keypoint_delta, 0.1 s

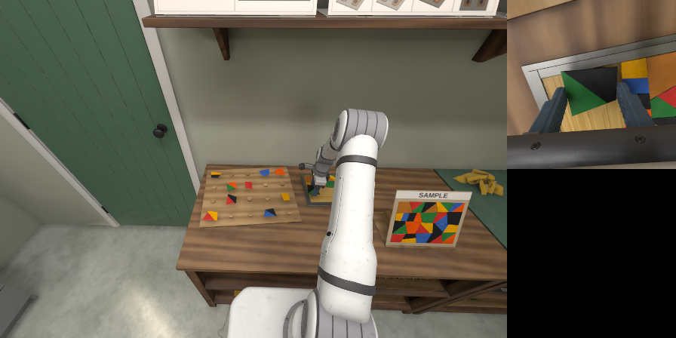R 304 748 628, 0 100 4, 10 -4 99, 57. Base. Camera 1568, 0 70 72, 100 0 0

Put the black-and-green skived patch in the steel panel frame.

R508516507508501507493500498 B500500500
